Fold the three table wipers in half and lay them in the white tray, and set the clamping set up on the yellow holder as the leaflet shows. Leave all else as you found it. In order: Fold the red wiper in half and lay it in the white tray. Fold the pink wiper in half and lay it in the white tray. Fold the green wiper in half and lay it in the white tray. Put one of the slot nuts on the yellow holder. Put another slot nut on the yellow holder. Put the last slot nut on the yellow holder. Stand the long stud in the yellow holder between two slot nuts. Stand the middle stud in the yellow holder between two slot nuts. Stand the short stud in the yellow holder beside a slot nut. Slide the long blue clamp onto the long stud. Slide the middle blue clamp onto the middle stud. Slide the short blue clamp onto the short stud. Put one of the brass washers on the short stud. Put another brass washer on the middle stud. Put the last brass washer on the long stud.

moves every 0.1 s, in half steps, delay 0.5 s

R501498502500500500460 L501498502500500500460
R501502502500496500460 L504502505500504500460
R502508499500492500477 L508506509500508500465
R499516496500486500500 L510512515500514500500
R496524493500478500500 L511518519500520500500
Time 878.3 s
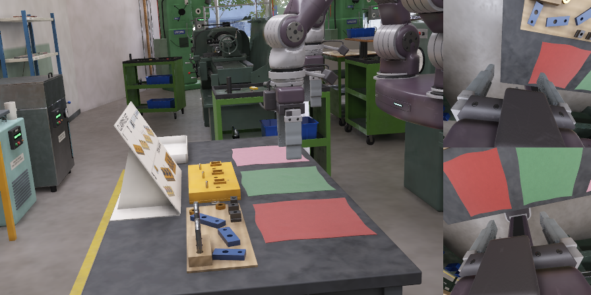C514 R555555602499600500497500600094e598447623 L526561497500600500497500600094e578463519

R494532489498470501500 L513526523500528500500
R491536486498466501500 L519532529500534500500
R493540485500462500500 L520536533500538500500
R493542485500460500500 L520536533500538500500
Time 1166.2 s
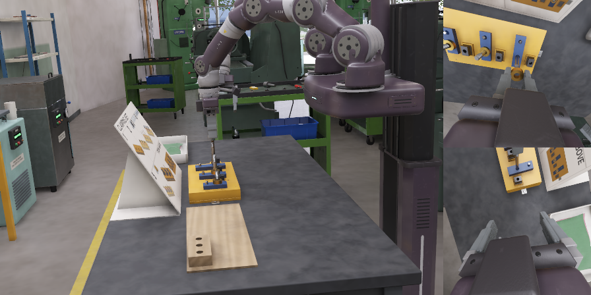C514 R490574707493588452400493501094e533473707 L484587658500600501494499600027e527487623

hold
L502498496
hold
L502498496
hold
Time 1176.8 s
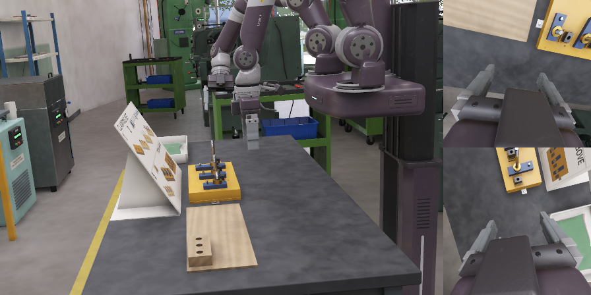C514 R490574707493587452400493501094e533474707 L511578584500600500493500600094e541458581

done
